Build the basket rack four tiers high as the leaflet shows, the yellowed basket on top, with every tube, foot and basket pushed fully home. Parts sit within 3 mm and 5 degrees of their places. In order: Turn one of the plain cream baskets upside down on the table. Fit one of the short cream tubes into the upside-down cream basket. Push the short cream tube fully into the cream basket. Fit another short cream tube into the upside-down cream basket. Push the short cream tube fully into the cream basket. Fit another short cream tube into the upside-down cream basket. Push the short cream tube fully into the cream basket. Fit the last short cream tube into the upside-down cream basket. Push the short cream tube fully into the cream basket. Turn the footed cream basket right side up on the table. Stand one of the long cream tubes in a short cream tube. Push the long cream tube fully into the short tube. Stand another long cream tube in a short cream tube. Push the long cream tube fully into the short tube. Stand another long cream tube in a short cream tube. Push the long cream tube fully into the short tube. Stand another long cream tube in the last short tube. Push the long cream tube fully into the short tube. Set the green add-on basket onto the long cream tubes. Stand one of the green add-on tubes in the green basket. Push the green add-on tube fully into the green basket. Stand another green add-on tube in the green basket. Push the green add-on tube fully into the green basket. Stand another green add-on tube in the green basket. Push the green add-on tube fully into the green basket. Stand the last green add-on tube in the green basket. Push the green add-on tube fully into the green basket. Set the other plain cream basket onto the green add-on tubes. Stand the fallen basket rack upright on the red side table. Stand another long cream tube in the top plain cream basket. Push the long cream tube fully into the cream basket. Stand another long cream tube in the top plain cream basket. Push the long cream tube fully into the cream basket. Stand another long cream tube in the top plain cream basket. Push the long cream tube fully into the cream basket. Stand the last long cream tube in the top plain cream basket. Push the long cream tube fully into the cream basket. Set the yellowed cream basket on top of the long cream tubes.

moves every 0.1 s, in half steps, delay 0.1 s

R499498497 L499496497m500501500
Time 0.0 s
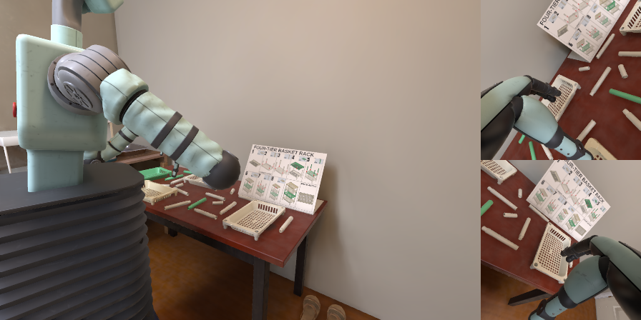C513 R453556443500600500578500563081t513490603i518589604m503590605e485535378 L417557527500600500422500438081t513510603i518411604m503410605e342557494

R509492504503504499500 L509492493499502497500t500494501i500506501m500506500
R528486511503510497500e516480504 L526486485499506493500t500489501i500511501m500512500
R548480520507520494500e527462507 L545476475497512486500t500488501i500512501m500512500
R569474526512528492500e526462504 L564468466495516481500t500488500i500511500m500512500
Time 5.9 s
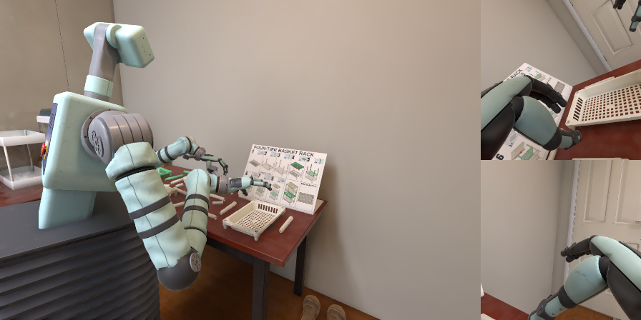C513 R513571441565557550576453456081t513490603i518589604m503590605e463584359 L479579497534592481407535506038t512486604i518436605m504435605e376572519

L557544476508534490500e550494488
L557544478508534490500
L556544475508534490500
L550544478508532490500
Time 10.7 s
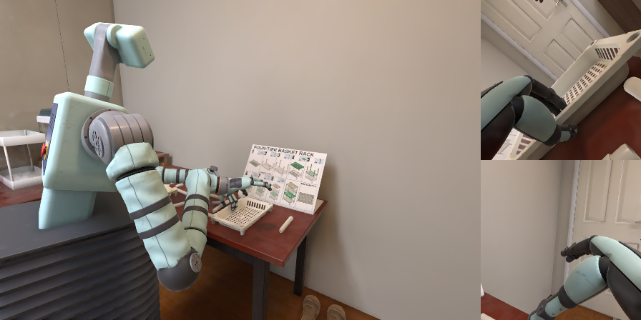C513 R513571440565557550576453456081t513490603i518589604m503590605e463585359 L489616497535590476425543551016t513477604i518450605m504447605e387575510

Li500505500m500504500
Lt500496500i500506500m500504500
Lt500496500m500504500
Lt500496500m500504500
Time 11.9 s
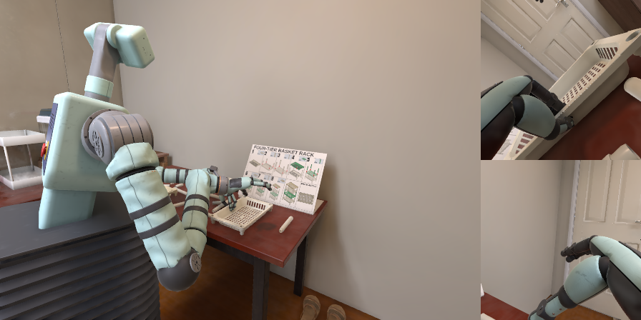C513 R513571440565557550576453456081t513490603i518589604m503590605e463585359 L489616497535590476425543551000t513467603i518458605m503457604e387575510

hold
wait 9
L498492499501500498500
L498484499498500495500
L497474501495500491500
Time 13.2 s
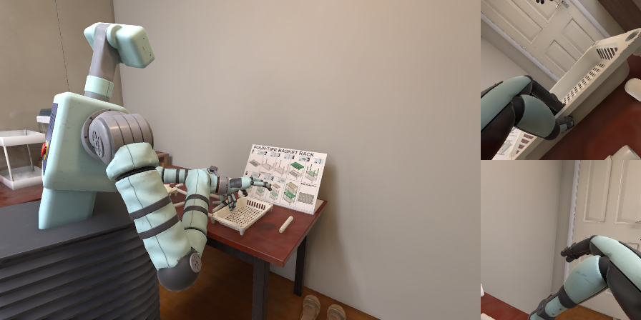C513 R513572440565557550576453456081t513490603i518589604m503590605e463585359 L489615497537590475426544551000t513467603i518459605m503457604e386575510

L497466501494500489500
L497462501492500488500
L496464500492500488500
L498470499492500488500
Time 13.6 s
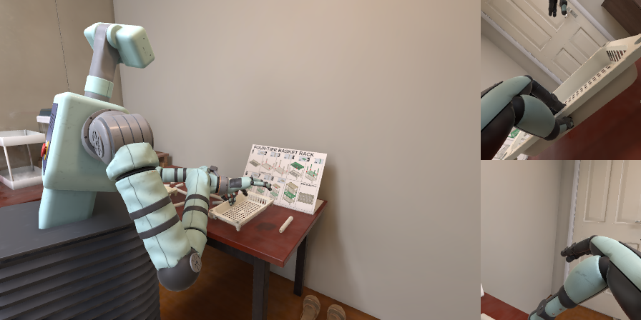C513 R513571440565557550576453456081t513490603i518589604m503590605e463585359 L489608497544585471430553548000t512467603i518459605m503457604e384576510

L498478499
L498488499497500497500
hold
hold
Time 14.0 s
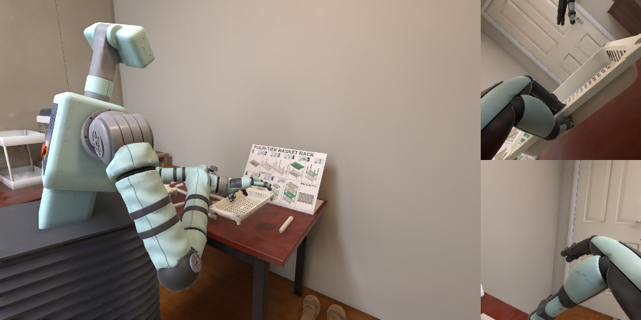C513 R513571440565557550576453456081t513490603i518589604m503590605e463585359 L489605497548582468432557546000t512467603i518459605m503457604e383577510

L498496499
hold
Ri501500500
Rm501500500
Ri502500500m502500500
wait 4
R501510483501504503500 Lt505477488i497521488
R503526462501508503500 L497496497
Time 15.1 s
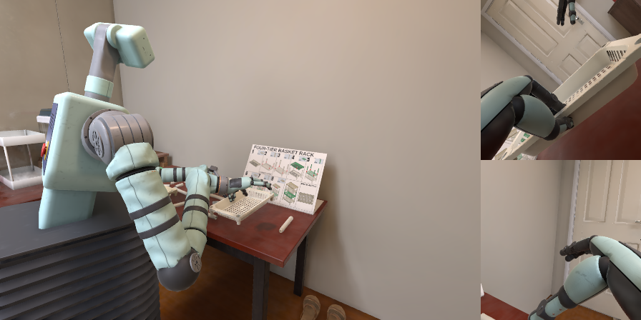C513 R513571440565557550576453456081t513490603i520589604m505590605e463585359 L489605497548582468432557546000t512467603i518459605m503457604e383577509

R502540442501514503500 L494490489494500504500
R502552427502518505500 L491482479487500510500
R501554420502518505500 L490474468481500516500
R498552417501518503500 L485470457475500520500
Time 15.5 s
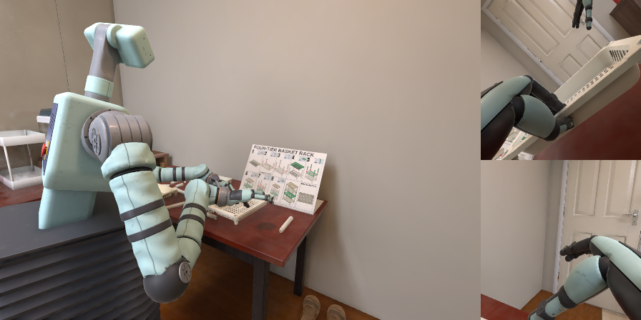C513 R514581429568558545573456448081t513490603i520589604m505590605e458583349 L488603494545582464430557543000t512468603i518460605m503457604e382577510

R495548413502518501500 L484468455472500521500
R493544413502518501500 L483470452471500523500
R488540413502518501500 L483470452469500522500
R485538410500518500500 L484468455470500520500
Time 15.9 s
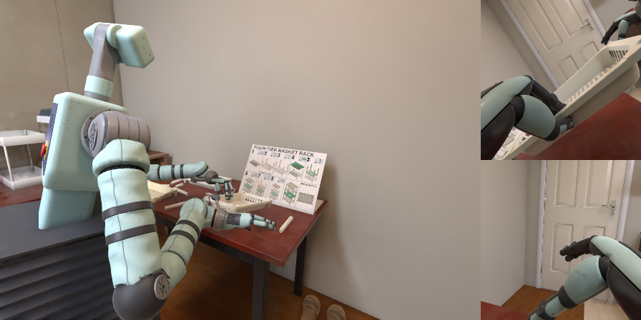C513 R513592409572559537566458438081t513490603i520589604m505590605e452579335 L485597484531579448421552532000t512468603i518460605m503457604e381576512

R484534409499516497500 L484468455472500521500
R480528407499514497500e478462450 L483468452471500523500
R477522408501514498500e479458450 L483470452471500523500
R475518408500514496500e475456455 L482470454472500521500
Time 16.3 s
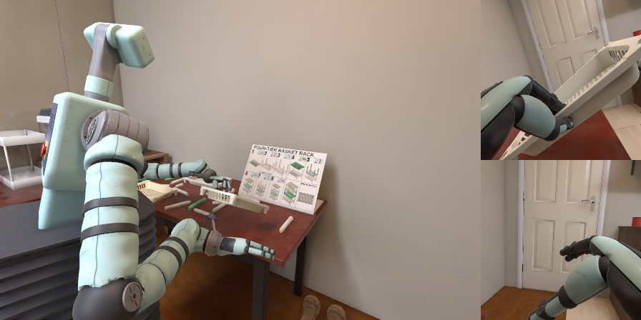C513 R510600389576558528558457431081t513490603i520589604m505590605e445571322 L481591473519570431412544520000t512467603i518460605m503457604e381575514

R472514406500512496500 L482470454472500521500
R470510405500510496500 L482472454472500521500
R468506409500510494500 L482472454472498521500
R470502416500508494500 L482472454469500522500
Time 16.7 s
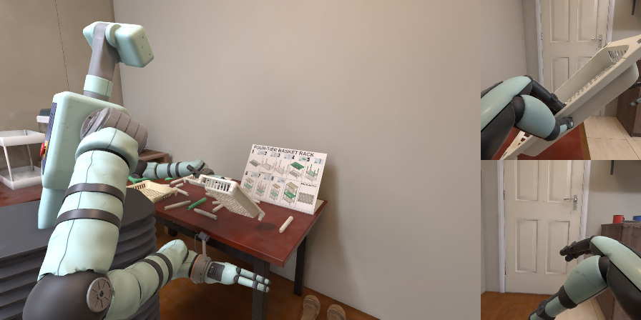C513 R504604367580555522551456426081t513490603i520589604m505590605e440559311 L477585462509556418406532512000t512467603i518460605m503457604e381574514

R476498438500506496500 L482470454469500522500
R486496462499504497500 L483470452472500521500
R492498482 L482472454472500521500
L480472453472500521500
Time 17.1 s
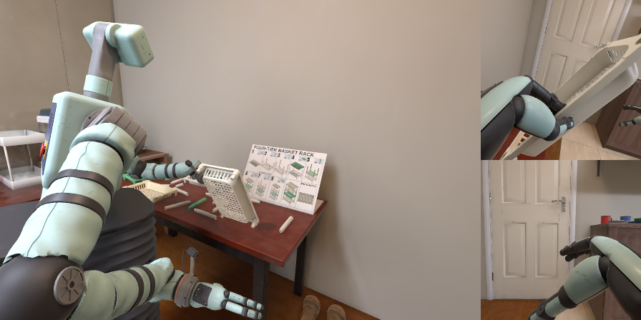C513 R500604353583553519546455424081t513490603i520589604m505590605e436550306 L474578451501537407402517506000t512467603i518460605m503457604e380575513

L481470451472500521500
L481472451472498521500
R498496499 L482472454472498521500
L483474458475500520500
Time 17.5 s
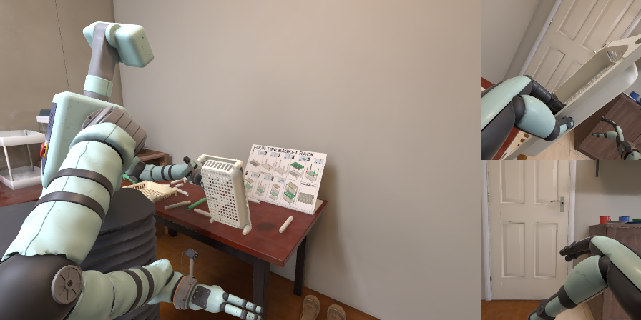C513 R500604353583553519546454424081t513490603i520589604m505590605e436550306 L470572440497516401400501503000t512467603i518460605m503457604e380577511

L485480468481500514500t506476488m501505497
L491486481488500508500
L495492491494500504500
hold
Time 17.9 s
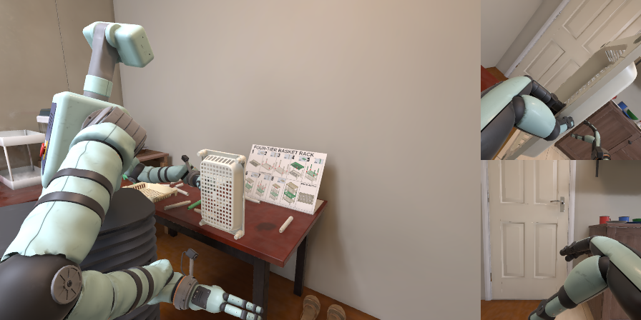C513 R500604352583553519546454424081t513490603i520589604m505590605e436550306 L468568433497501400401490503000t513467603i518460605m504457604e380578509

hold
B501501500
B508505500
B520512500
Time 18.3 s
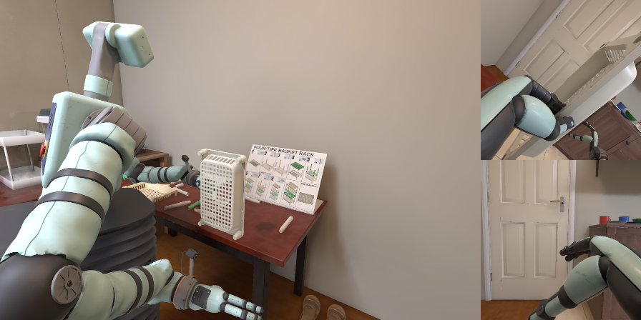C513 R500604352583553519546454424081t513490603i520589604m505590605e436550306 L468567433497501400401490503000t513467603i518459605m504457604e380578509

B533519500
B541524500
B544526500
B542525501
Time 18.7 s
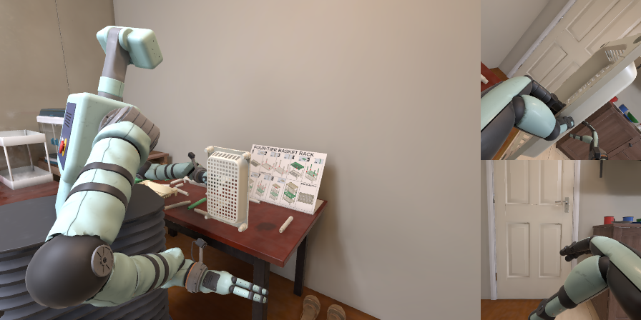C513 R506604370583553519546454424081t513490603i520589604m505590605e444550326 L474568450497500400401489503000t513467603i518459605m504457604e388578529

B535521501
B523513500
B509505500
hold
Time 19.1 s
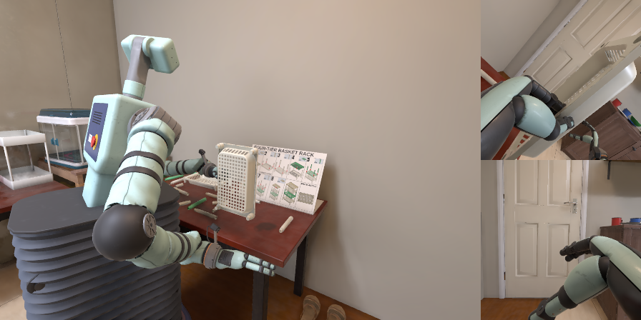C513 R511604384583553518546454424081t513490603i520589604m505590605e448550336 L479568465497500400401490503000t513467603i518459605m504457604e392578540

hold
hold
hold
hold
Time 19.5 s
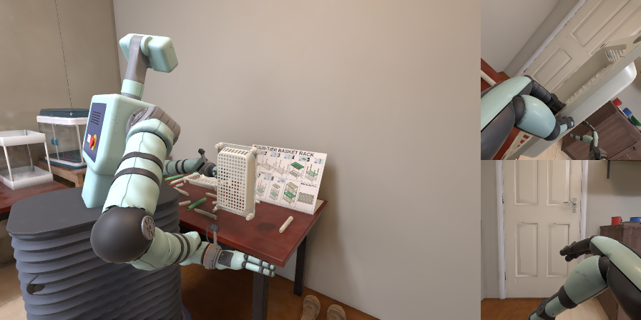C513 R511604383583552519546454424081t513490603i520589604m505590605e448550337 L479567463497501400401490503000t513467603i518459605m504457604e392578540

hold
hold
L496496498
hold
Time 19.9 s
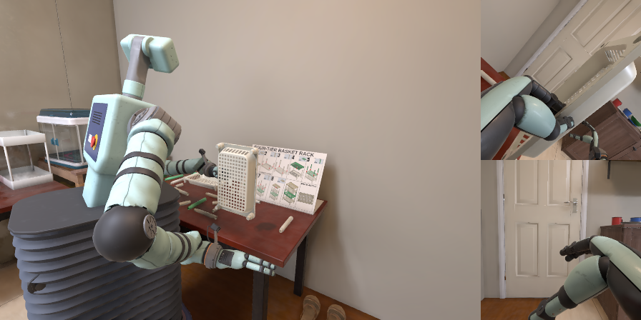C513 R511604383583553519546454424081t513490603i520589604m505590605e448550337 L479567464497501400401490503000t513467603i518459605m504457604e392578540

L497500501
L497514501
L496530500
L496548500
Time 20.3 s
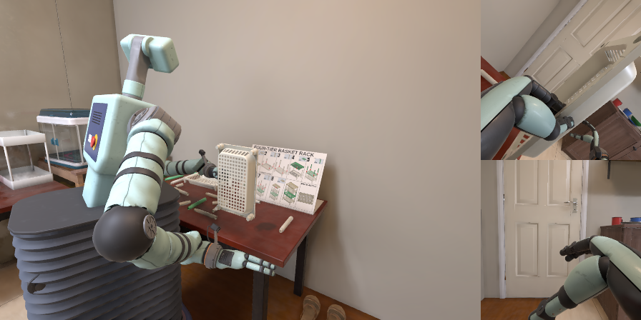C513 R511604384583553519546454424081t513490603i520589604m505590605e448550337 L479569464497501400401490503000t513467603i518459605m504457604e391578539

L496558500
L496552500
L496542500
L498528499500500500500
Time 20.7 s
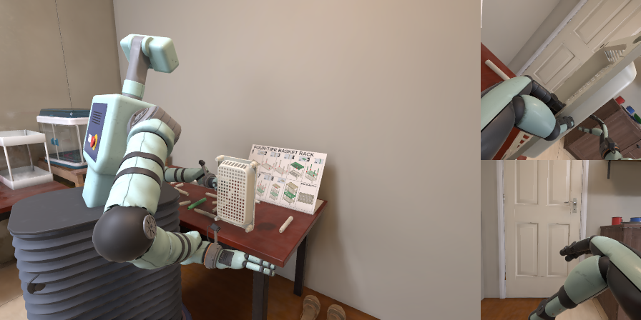C513 R511604383583553519546454424081t513490603i520589604m505590605e448550337 L479581464497500400401490503000t513467603i518459605m504457604e388583533

L498514499i497522487m499504498
L498504499
hold
hold
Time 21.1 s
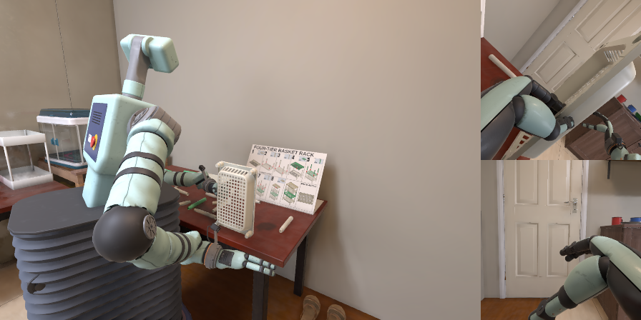C513 R511604383583553519546454424081t513490603i520589604m505590605e448550337 L479586464497500400401490503000t513467603i518459605m503457604e387584530

R496494500i500499501 L497498501
R488486502498496495500t500506501i500491501m500494500 L497506501497502497500
R480476502495490487500t500511501i500486501m500488500 L497514501497502492500
R469464502489484478500t500512501m500488500 L498512499
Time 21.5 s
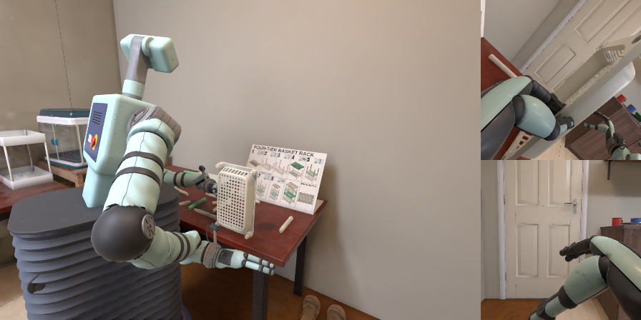C513 R510603384583552519546453425081t513491604i520586605m505588605e447549336 L479587464496499400401490504000t513467603i518459605m503457604e387585529

R462456504487482475500t500512500i500490499m500488500 L498506499
R462454508487480473500t500511500i500489500m500488500
R466454510486478471500t500512500i500489500m500488500
R469456511486478471500t500505500i500495500m500495500
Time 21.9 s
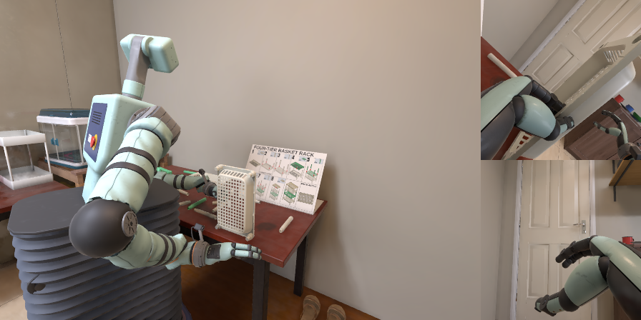C513 R503595385588539527546439436052t513506605i520570605m505572605e440546334 L479589464496499400400493504000t513467603i518459605m503457604e386586526

R471458514486480471500t500504500i500497500m500495500
R472460515486480471500t500503500
R476462516484480472500t500499500i500499500m500499500
R477462519484480472500t500506499i500496499m500497499
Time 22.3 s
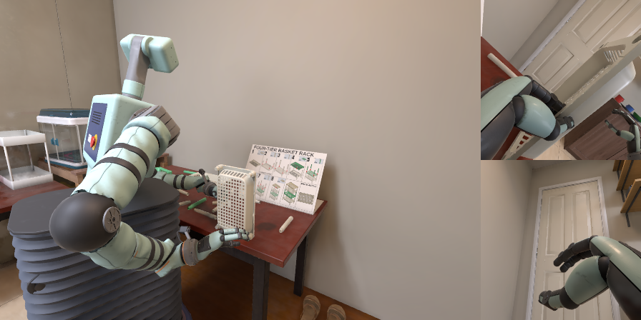C513 R497585388590523537540423450038t513513605i520564605m505564605e435543333 L479589464496499400400493504000t513467603i518460605m503457604e386586527

R479464519486482471500t500502500i500499500m500499500
R483466521484482470500t500505500i500498500m500497500
R486466524484480472500t500499500i500502500m500501500
R487466525484482472500t500499500i500501500m500501500e514496497
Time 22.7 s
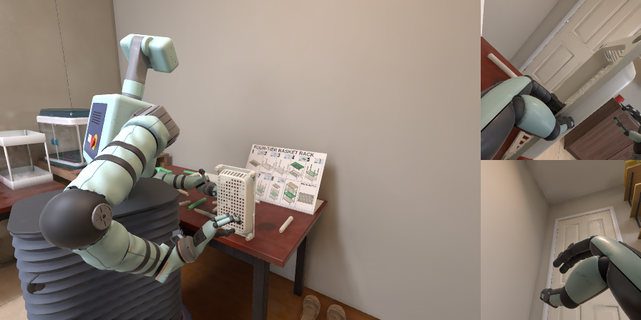C513 R493577393587509548528410466033t513516604i520562605m505562605e432541333 L479589464496499400400493504000t513467603i518460605m503457604e386586527

R489468526484482472500
R492470529484482472500
R494472530484482472500
R496474531484482470500
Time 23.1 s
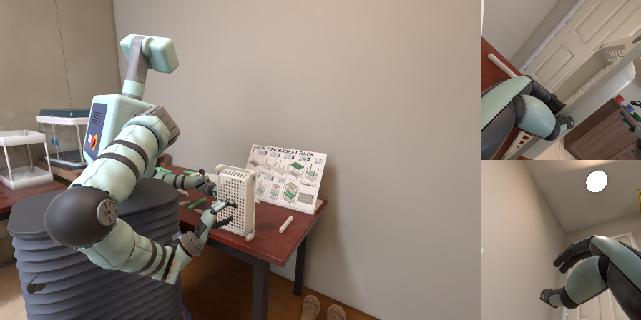C513 R491570399581498559512403481035t513516604i520563605m505563605e435540332 L479589464496499400400493504000t513467603i518460605m503457604e386586527

R500474532484484470500
R503476536484484472500
R502476538484482472500
R504478538484484472500
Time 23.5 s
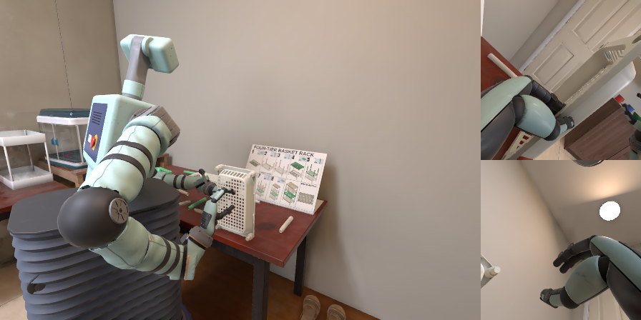C513 R491565407571489569492401493035t513516604i520563605m505563605e440541332 L479589464496499400400493504000t513467603i518460605m503457604e386586527

R507480540484484472500
R511480541484484472500 Lt505477489m501504499
R512482544484486472500
R518484546485486474500e559498509
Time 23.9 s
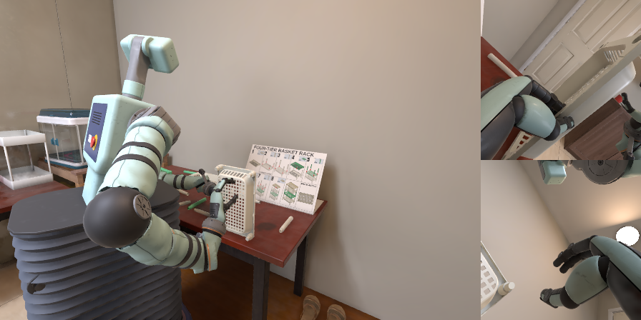C513 R492561416559484579470405503035t513516604i520563605m505563605e450541333 L479589464496499400400493504000t513467603i518460605m503457604e386586527

R521486548488488478500e562500513
R523490549490492483500
R524494547494494489500
R518494535496498494500
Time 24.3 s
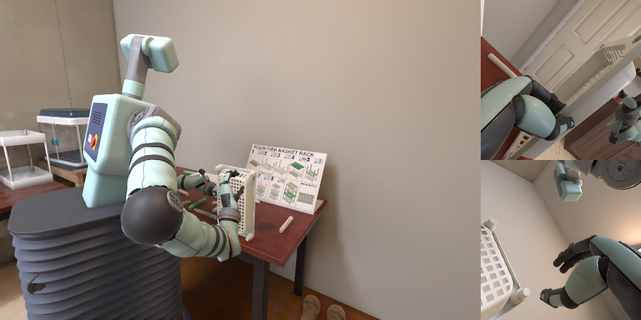C513 R497559427549482585454412508035t513515604i520563605m505563605e462542336 L479589464496499400400493504000t513468603i518460605m504457604e386586527

R511496522
R504496510
hold
hold
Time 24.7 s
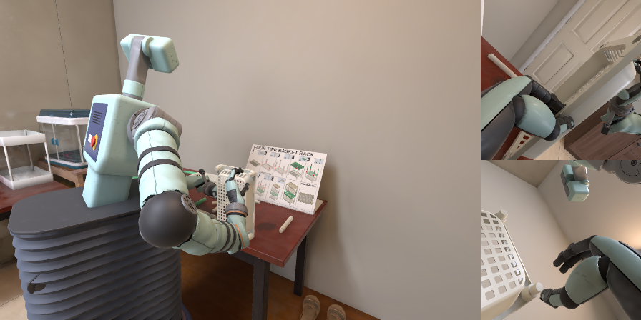C513 R500558433548482586451413509035t513516604i520563605m505563605e466544338 L479589464496499400400493504000t513468603i518460605m504457605e386586527

hold
R501496507
R505496513
R509496519
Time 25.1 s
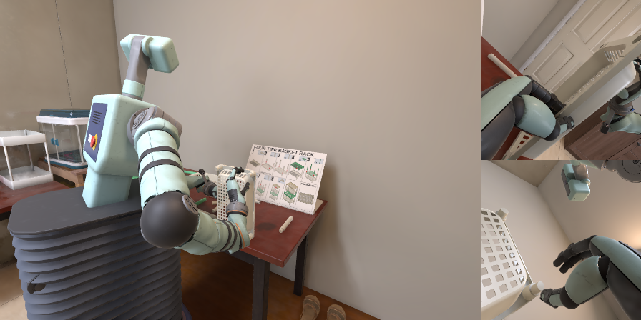C513 R501558434548482586451413509035t513515604i520563605m505563605e466545338 L479589464496499400400493504000t513468603i518460605m504457605e386586527

R512496522498498499500
R512496522
R511498520
R507498514
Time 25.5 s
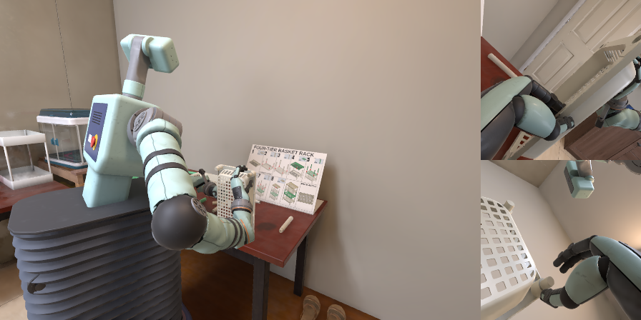C513 R504558438547483586451413509035t513515604i520563605m505563605e469547341 L479589464496499400400493504000t513468603i518460605m504457605e386586527

R501496507
R499496502
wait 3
Rt500505500i500496500m500495500
hold
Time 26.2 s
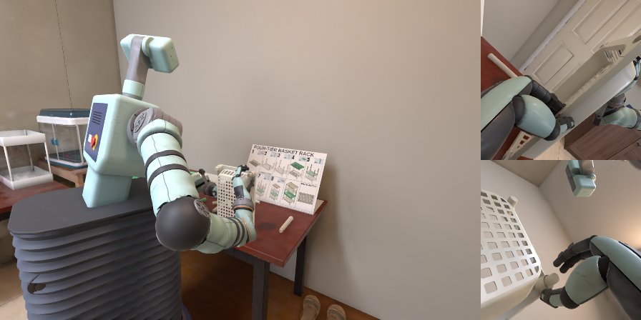C513 R505558440547483586451413510035t513515604i520563605m505563605e470548342 L479589464496499400400493504000t513468603i518460605m504457605e386586527

Rt500505500i500496500m500495500
Rt500504500i500496500m500495500
Rt500504500i500496500m500495500
Rt500504500i500496500m500495500
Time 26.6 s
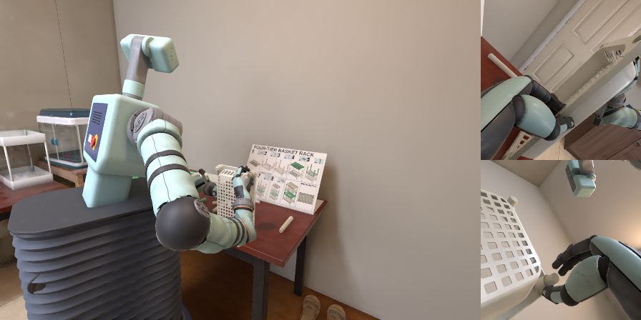C513 R505558440547483586451413510024t513521604i520558605m505557605e470548342 L479589464496499400400493504000t513468603i518460605m504457605e386586527

Rt500504500i500496500m500495500
Rt500504500i500496500m500495500
Rt500504500i500495500m500495500
Rt500504500i500495500m500495500
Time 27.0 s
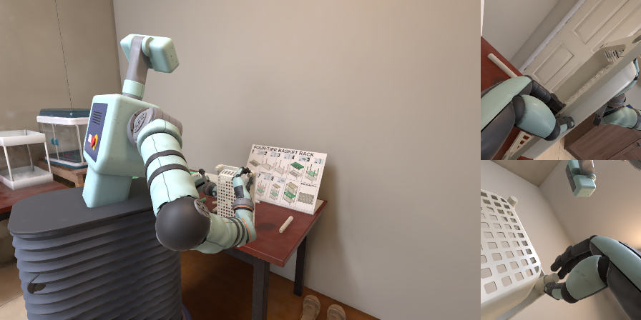C513 R505558440547483586451413510014t513526605i520553605m505551605e470548342 L479589464496499400400493504000t513468603i518460605m504457605e386586527

Rt500501500i500495500m500497500
Rt499500500i500495500m500500499
Rt500506498i500498499m500497498
Rt501514496i499496498m500494497
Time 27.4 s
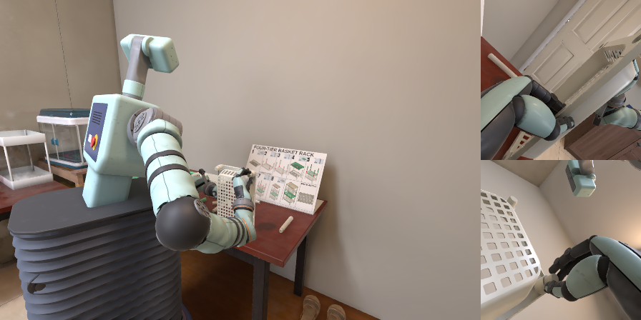C513 R505558440547483586451413510010t513526605i520548606m505548606e470548342 L479589464496499400400493504000t513468603i518460605m504457605e386586527

Rt502516495i499496498m500493498
Rt501514495i498495498m499493497
Ri498494498
Lt504477489m500505497
Rt501513496
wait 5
Lt502488496i498512495m500502499
Lt501500500i500501500m500501500
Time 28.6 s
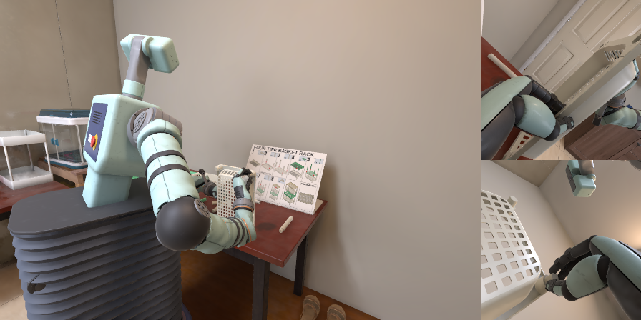C513 R505558440547483586451413510006t513529604i520549605m505547605e470548342 L479589464496499400400493504000t513468603i518460605m503457604e386586527

Lt500501500i500499500m500499500
Lt500501499i499498500m500498500
Lt500501499i500498500m500497500
Lt500501500i499496500m500497500
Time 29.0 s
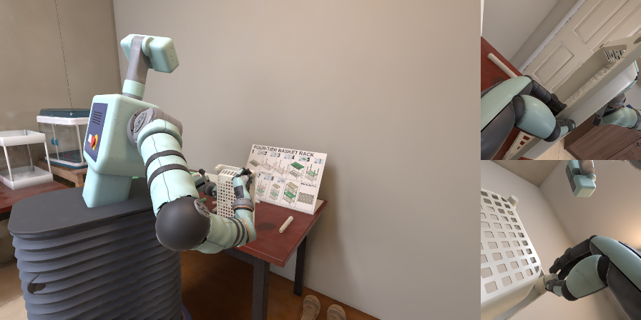C513 R505558440547483586451413510006t513529604i520549605m505547605e470548342 L479589464496499400400493504001t513471604i518458605m503456604e386586527

L497498501t500508501i499484499m500490501
Lt500516501i500477499m500485501
Li500480498
Lt500508500i500489499m500490500
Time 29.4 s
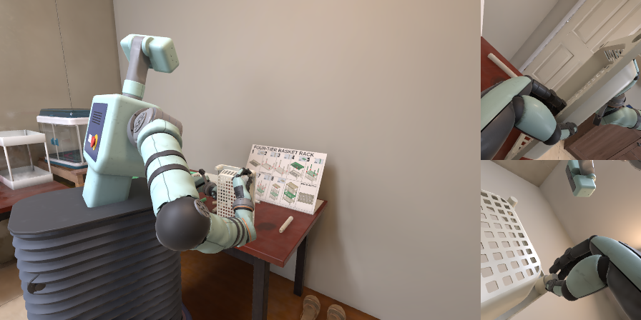C513 R505558440547483586451413510006t513529604i520549605m505547605e470548342 L479589464496499400400493504019t513478604i518447605m503446605e386586526

Lt500501500i500497501
Ri499493497m500495498 Li500500501
hold
hold
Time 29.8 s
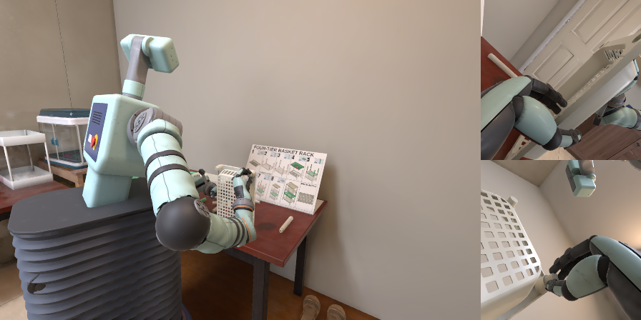C513 R505558440547483586451413510006t513529604i520548605m505547605e470548342 L479589464496499400400493504036t513485604i518436605m503437605e386586526

hold
hold
L497496512
L498494532500498500500
L497488555501494498500
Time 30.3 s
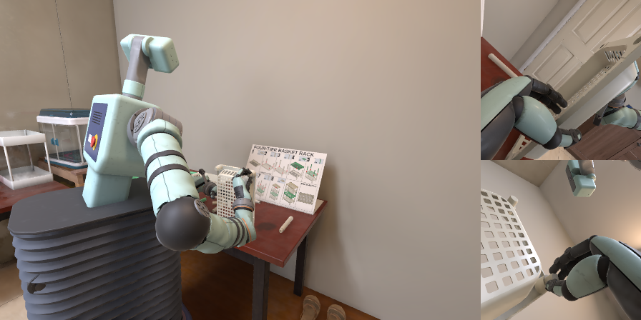C513 R505558440547483586451413510006t513529604i520548605m505547605e470548342 L479589465496499400400493504036t513485604i518436605m503437605e386586527

L494480578499488497500
L487474590499482497500
L479468593502476496500
R501496507497500503500 L473468591504472495500
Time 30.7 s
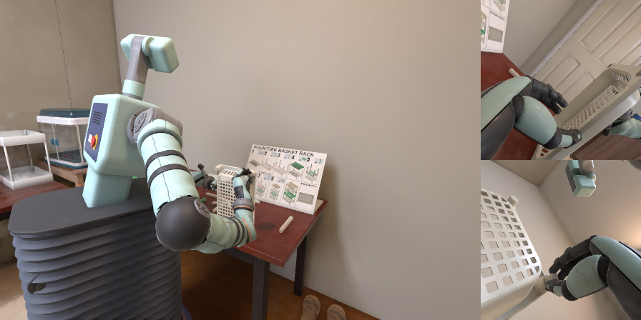C513 R505558440547483586451413510006t513529604i520548605m505547605e470548342 L478586481505499400400494495036t513485604i518436605m503437605e379584533

R509494519491500505500 L467472590506470496500
R519494532485500509500 L461478590508470497500
R529494545479502513500 L454484589510470498500
R534494553476502516500t501515494i498493497m500493497e545482516 L449490587510470498500
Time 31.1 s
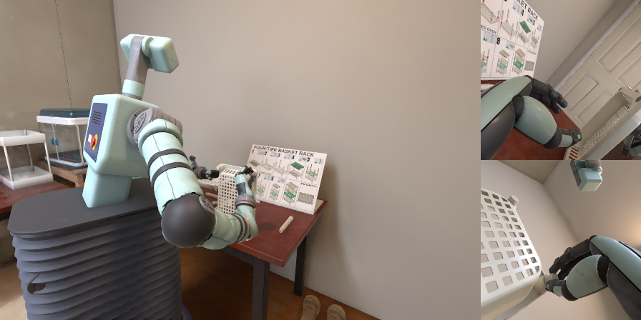C513 R508558444548490587455412515006t513529604i520548605m505547605e474547343 L471580501527504404404497472036t513485604i518436605m503437605e364581540

R536498554475500518500t501516494i498492497 L446496584513472499500
R536502554473500519500t501518493i498491496m500492496 L443500580515472500500
R536506554473500519500 L439502579517472501500
R534510553473500517500 L435506575518474503500
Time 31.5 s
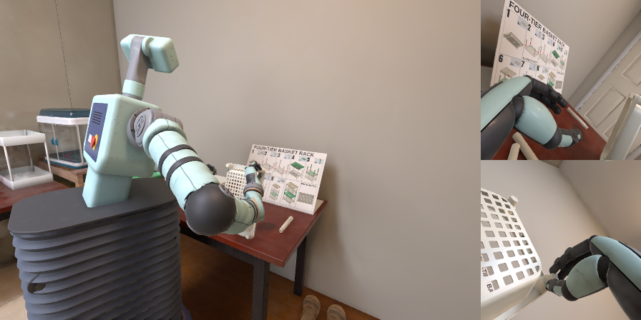C513 R516559456548513587466411532006t513529604i520548605m505547605e483544347 L461580521548514413412502452036t513485604i518436605m503437605e346576542

R535514551473502517500 L430512571520474504500
R535518551473502517500 L429514566520476504500
R533520551473500517500 L431516562522478505500
R534524549473500519500 L441516549519482506500
